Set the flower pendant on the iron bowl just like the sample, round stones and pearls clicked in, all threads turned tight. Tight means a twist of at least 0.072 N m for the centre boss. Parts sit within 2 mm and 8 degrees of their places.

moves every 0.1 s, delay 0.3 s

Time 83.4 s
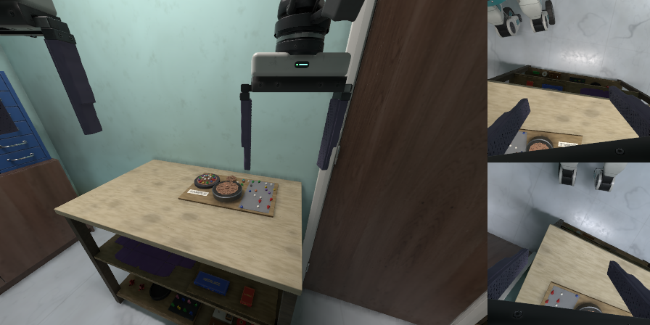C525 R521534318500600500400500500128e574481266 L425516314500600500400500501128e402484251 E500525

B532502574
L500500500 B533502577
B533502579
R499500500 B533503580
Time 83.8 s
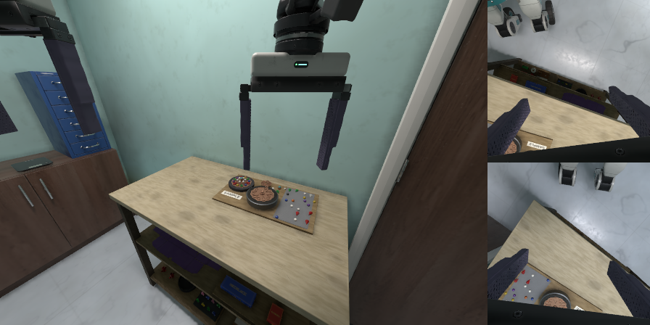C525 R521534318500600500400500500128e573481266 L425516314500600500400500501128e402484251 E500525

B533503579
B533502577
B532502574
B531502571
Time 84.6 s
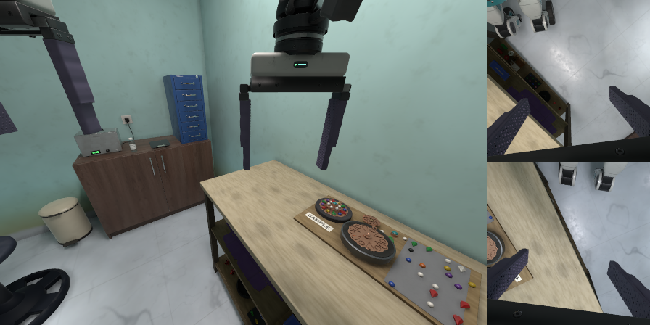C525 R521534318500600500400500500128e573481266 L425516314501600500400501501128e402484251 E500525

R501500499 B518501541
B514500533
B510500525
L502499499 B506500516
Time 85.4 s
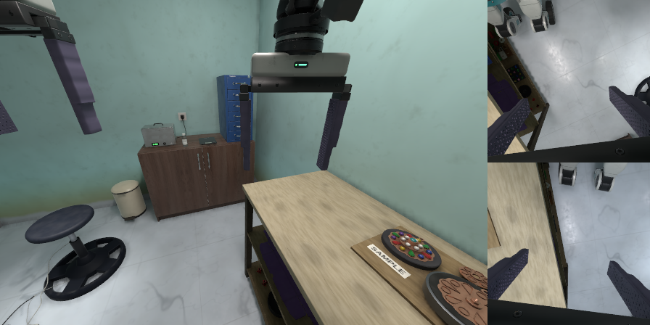C525 R521534318500600500400500500128e574481266 L426516314501600500400501501128e402484251 E500525

R499499500
hold
hold
hold
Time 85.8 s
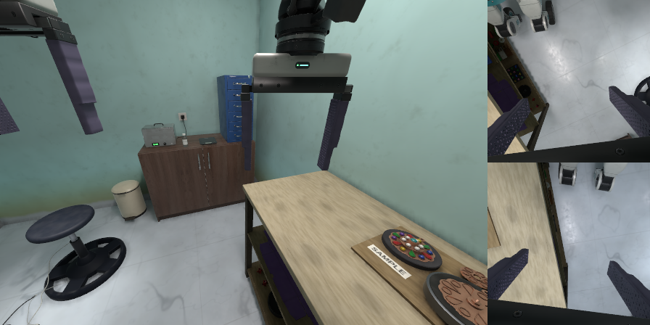C525 R522534318500600500400500500128e574481266 L426516314500600500400500501128e402484251 E500525

E488504
E463511
E430520
E398530
E374537
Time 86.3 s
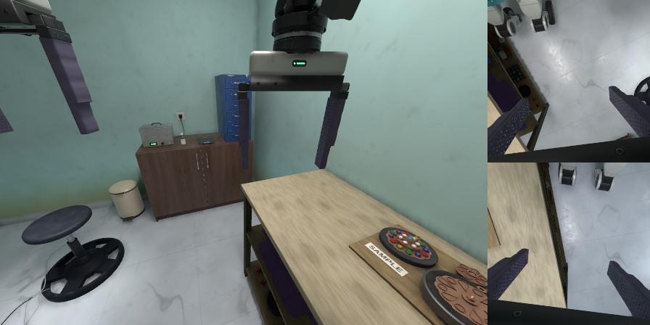C526 R517533319500600500400500495128e572481270 L421516310500600500400500496128e401483246 E497526

E362540
E363540
E377536
E403528
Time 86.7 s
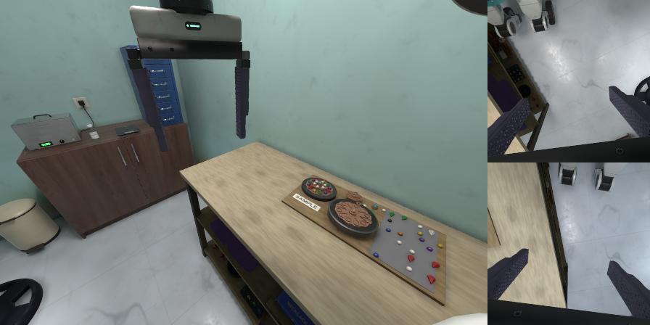C534 R471530315500600500415500448128e543478299 L391513262500600500414500448128e404480196 E468534

E438518
hold
hold
hold
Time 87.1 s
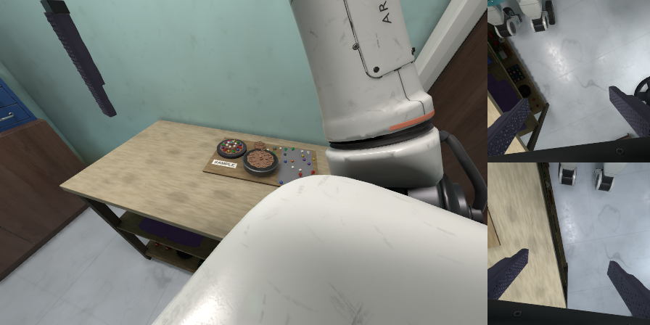C542 R435527293500600500447500415128e506475311 L388510210500600500447500415128e429477157 E442542

hold
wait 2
R509505507500503500460
R521512514500507500460
R534519523500512500460e534503531
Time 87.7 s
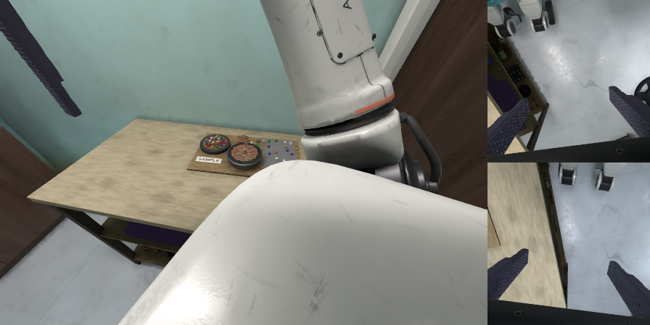C543 R432527291500600500451500413128e503474311 L389509205500600500451500413128e432477154 E439543

R543525530500515500500e542510540
R547527533500516500460e544519543
R548528533500517499460e542529544
R548529533500517499460e542534540
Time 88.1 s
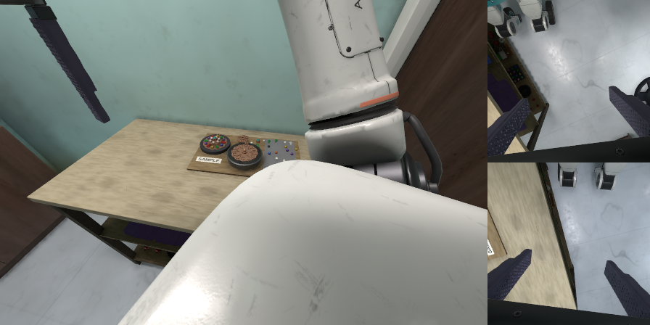C543 R443534298500600500439500420096e517476324 L389510205500600500450501413128e432477154 E439543

R548529533500516499460e544537535
R548529533500516499500e545541529
R548530533500517499460e545549525
R548530533500517499476
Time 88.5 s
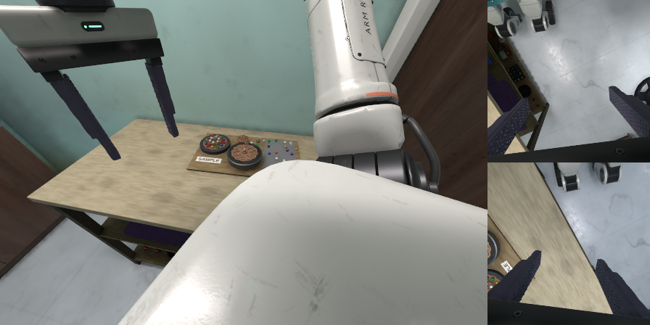C543 R465547313499600500421499439078e537491342 L389509205500600500451501413128e432477154 E439543

R548530533500517498500
R549531533501517498500
R546530532501516498500
R532521523500511499500
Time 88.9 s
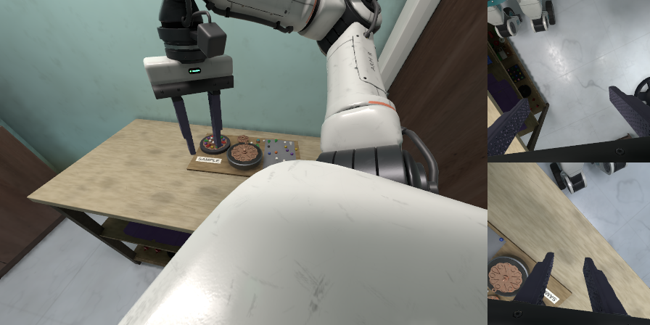C543 R486560327498600499408498461045e559515350 L389509205500600500451501413128e432477154 E439543

R518511513501506499500
R512506509501504498500
R511506508500504498500e508509496 Le500500500
R511507508500503499500e511505494 Le500500500
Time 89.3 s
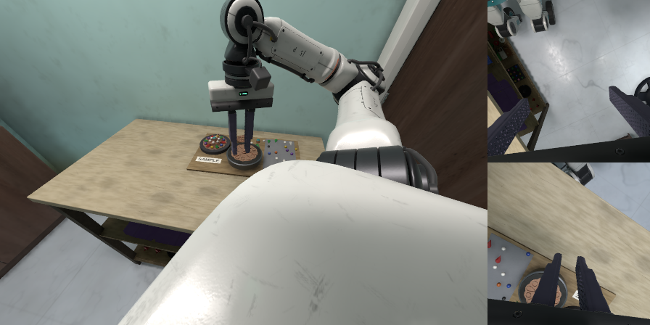C543 R502571338498600499402498480024e571536349 L389509205500600500451500413128e432477154 E439543

R512508508501503499500e512504494
R511507508501504500500
R510507507500504500500
R513509509500504500500
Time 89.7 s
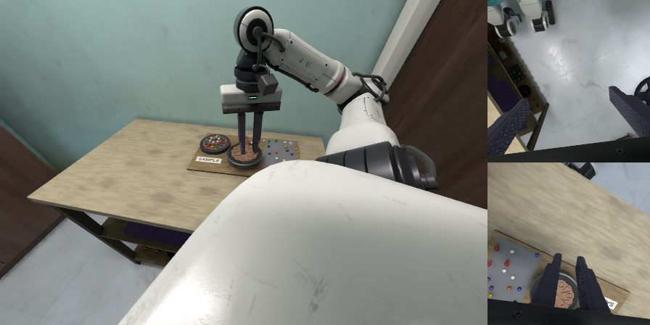C543 R507574342500600500401500485024e576540346 L389509205500600500451500413128e432477154 E439543

R527519518500509499500e524514481
R541529528500514500500e540513466
R547533532500517500500e543503460
R548533533501517500500e536490461
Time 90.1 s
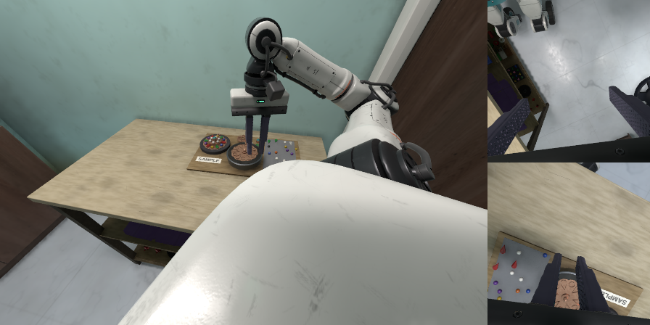C543 R513578346499600500400499493024e583545341 L389509205500600500451500413128e432477154 E439543

R547533533501517500500e529484465
R548534533501517500500
R548535534501516500500
R545534532501516500500
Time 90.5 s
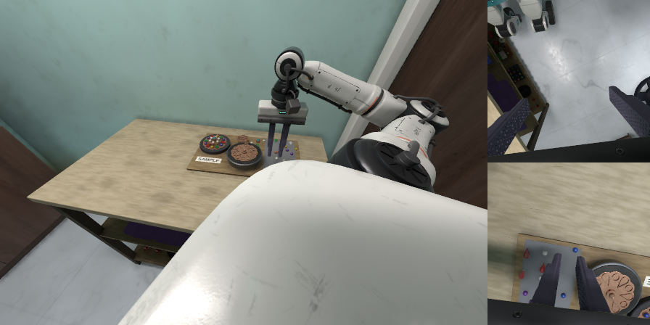C543 R534593360500600499402500518024e600543323 L389510205500600500450500413128e432477154 E439543

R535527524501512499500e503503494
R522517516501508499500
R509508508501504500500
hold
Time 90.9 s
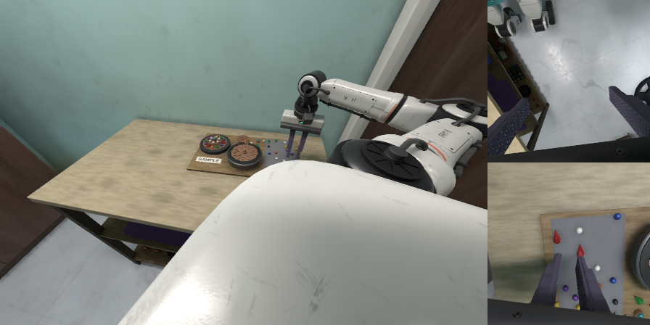C543 R555608374500600499409500542024e604542317 L389509205500600500451500413128e432477154 E439543

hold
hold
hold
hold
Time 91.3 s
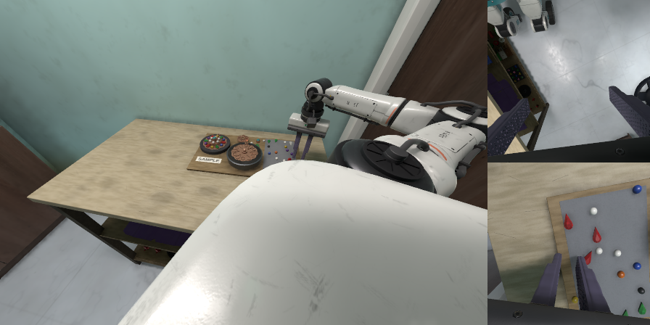C543 R559611377500600500411500546024e604543316 L389509205500600500451500413128e432477154 E439543

R493500505500508500500
R486499510500516500500
R485500511500517500500
R487501509500514500500
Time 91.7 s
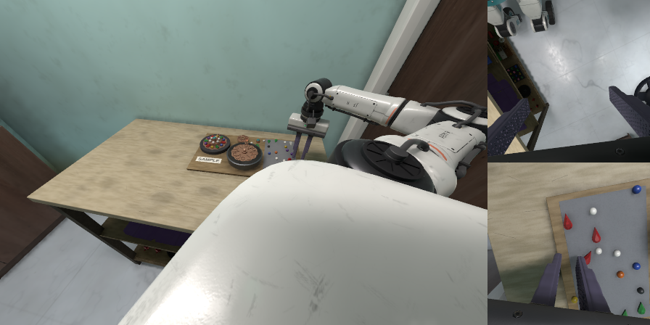C543 R558611378500600500414500551024e603542318 L389509205500600500451500413128e432477154 E439543

R492501505500508500500
R497501501500503500500
hold
hold
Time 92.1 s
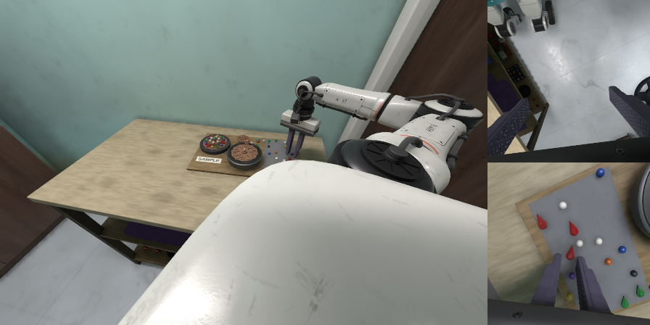C543 R552611381500600500426500567024e600542323 L389509205500600500451500413128e432477154 E439543

R500506499e501505498
R500513499500501500500
R500514500
R500511500
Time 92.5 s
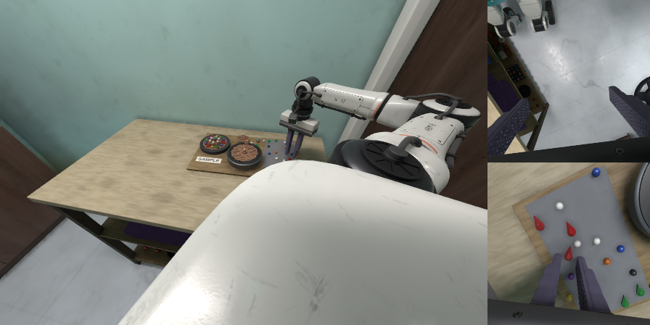C543 R552612381500600500426500568024e600543323 L389509205500600500450500413128e432477154 E439543

R500508500
R500506500
hold
R500505500500500500500
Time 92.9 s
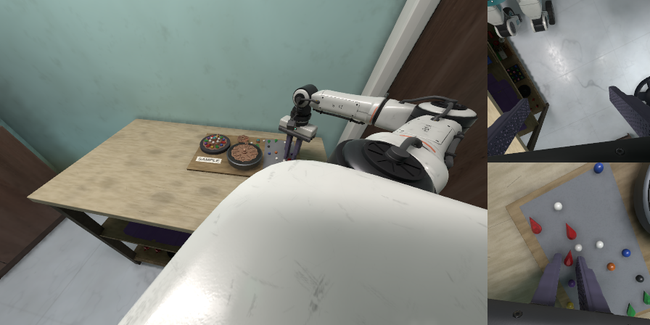C543 R552617381500600500427500568023e600543324 L389509205500600500451500413128e432477154 E439543

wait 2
R500502500
R500500500500500500488
R500499500
hold
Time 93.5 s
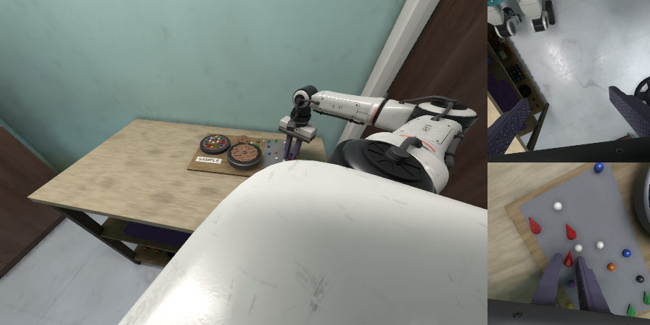C543 R552617381500600500427500568023e600543324 L389510205500600500451501413128e432477154 E439543

hold
hold
hold
R500500500500500500497
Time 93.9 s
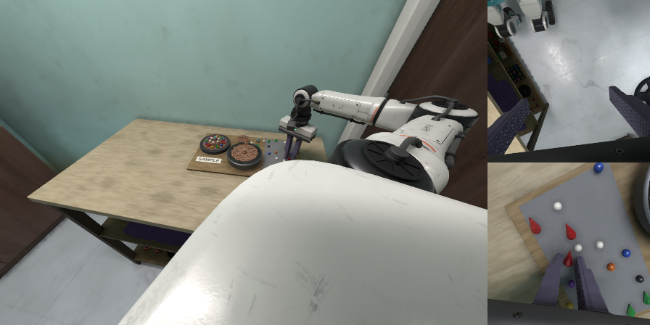C543 R552617381500600500427500568014e600543323 L389509205500600500451500413128e432477154 E439543

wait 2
R500492500
R498485500500502500500
R487484499500510500500
R472485499500520500500e489500515
R457484498500531500500e482500523
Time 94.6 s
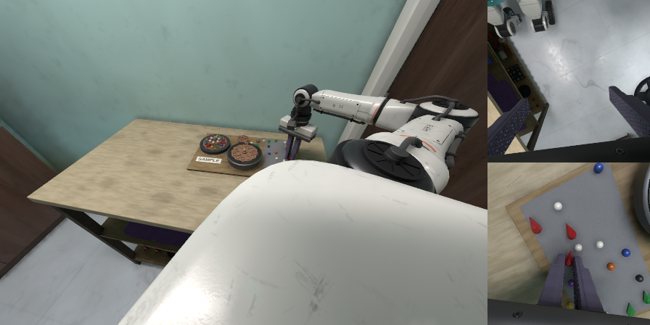C543 R552615381500600500427500569014e600542323 L389509205500600500451500413128e432477154 E439543

R447483498500539500500e475498529
R443486497500542500500e469496532
R445490497500541500500
R458495498500532501500
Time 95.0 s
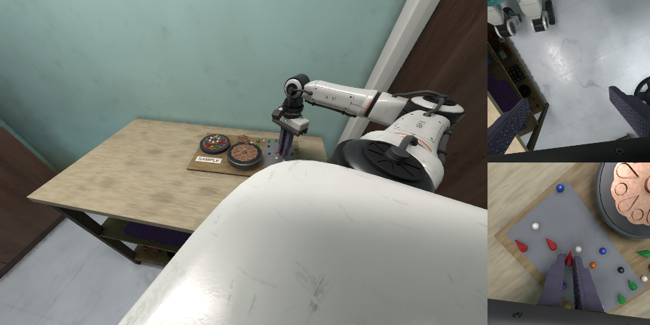C543 R537607380500600500457500590014e592541333 L389509205500600500451500413128e432477154 E439543

R473498499500521501500
R488499499500511501500
R497500500
hold
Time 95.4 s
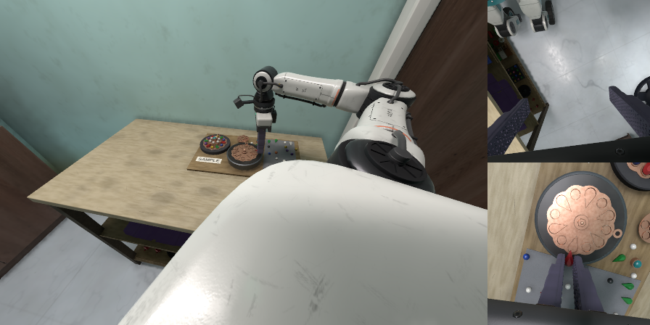C543 R517604379501600500509500600014e581539343 L389510205500600500451500413128e432477154 E439543

hold
hold
R500503503
R500507505
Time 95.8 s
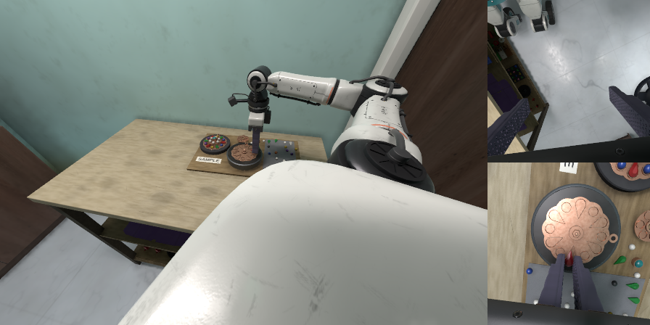C543 R515604379500600500515500599014e580539343 L389509205500600500451500413128e432477154 E439543

R500508503
R500507501
R500504500
R500502500500500500506
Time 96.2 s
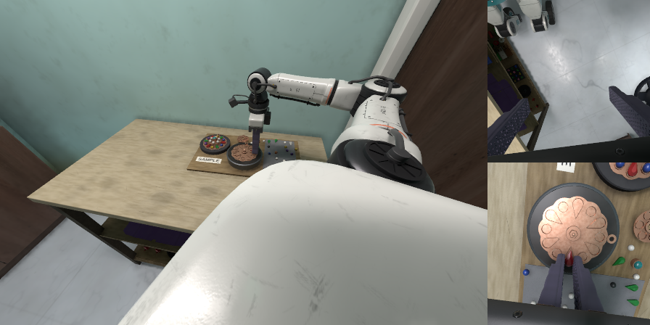C543 R515606381500600500515500599014e580539343 L389509205500600500451500413128e432477154 E439543

hold
R500501500
hold
hold
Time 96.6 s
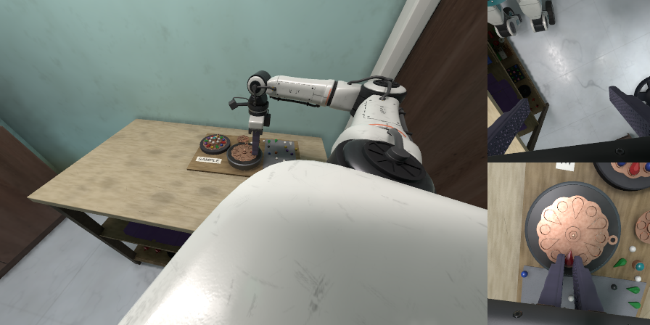C543 R515607381500600500515500599014e580539343 L389510205500600500451500413128e432477154 E439543

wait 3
R500495500
R502489500500502500504
R508491498500513500500
R517498495500525500500
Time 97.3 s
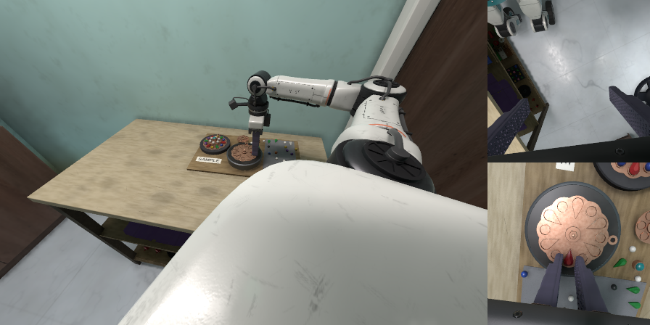C543 R515607381500600500515500599020e580539343 L389510205500600500451500413128e432477154 E439543

R526502493500537500500e520506484
R532504492500547500500e523509480
R534507491500551500500
R534510491500551500500
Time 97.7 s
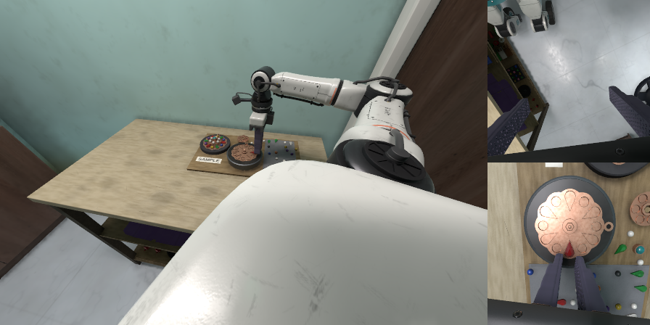C543 R520604379500600500542500591024e586540339 L389509205500600500451500413128e432477154 E439543

R534512491500551500500e522504475
R533512491499549500500e519506476
R525510493499538500500e514504481
R516507496500525500500e508502488
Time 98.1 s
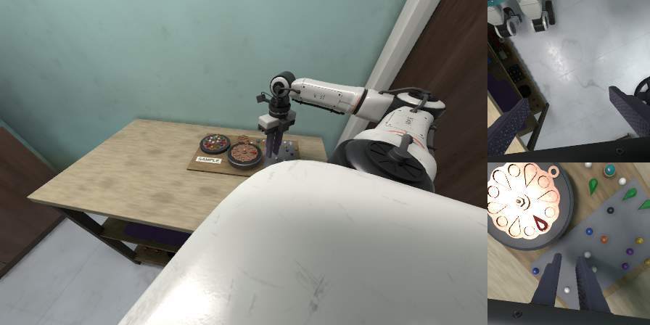C543 R535608375500600501593500536024e596542328 L389509205500600500451500413128e432477154 E439543

R508504498500512499500e503502495
hold
hold
hold
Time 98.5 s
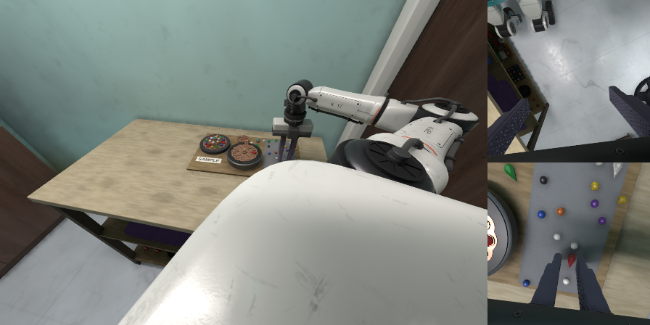C543 R545612373500600500599500485024e601544322 L389509205500600500450500413128e432477154 E439543

R500505500
R500510500
R500511500
R500509501
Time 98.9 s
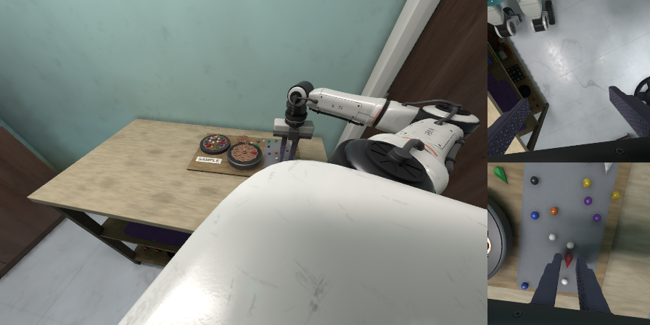C543 R545612373500600500599500485024e600544322 L389510205500600500451500413128e432477154 E439543

R500506500
R500503500500500500487
R500501500
hold
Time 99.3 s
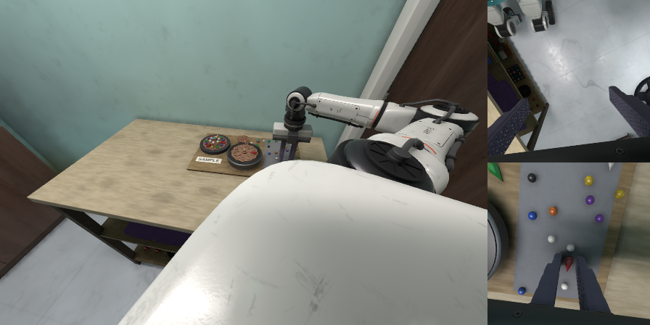C543 R545617373500600500599500485024e600544322 L389510205500600500451500413128e432477154 E439543

hold
hold
hold
hold
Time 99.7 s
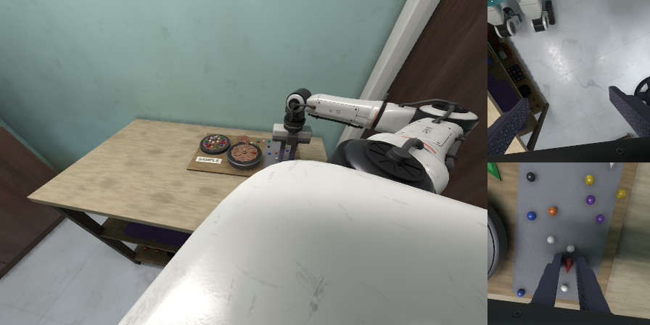C543 R545617373500600500599500485018e600544322 L389510205500600500451500413128e432477154 E439543

hold
R500492500
R498485501500499500500
R488485505500496500500
R474486511500492500500e485499521
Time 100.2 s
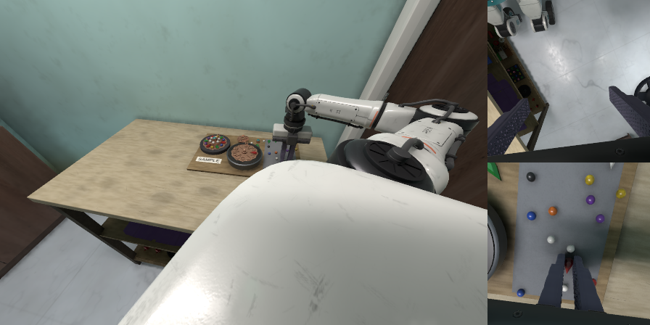C543 R545616373500600500599500485014e600544322 L389510205500600500451500413128e432477154 E439543

R461483518500487500500e474499532
R452480522500484500500
R448484522500483500500
R448491522500483500500
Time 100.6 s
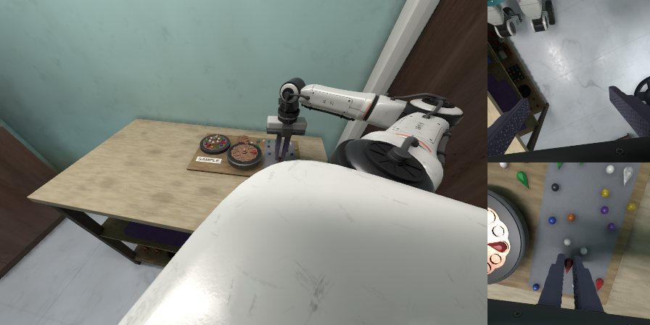C543 R534608377500600500600500497014e594543331 L389509205500600500451500413128e432477154 E439543

R448495523500484500500
R451498522501484500500
R462500517501488501500
R476501511501492501500
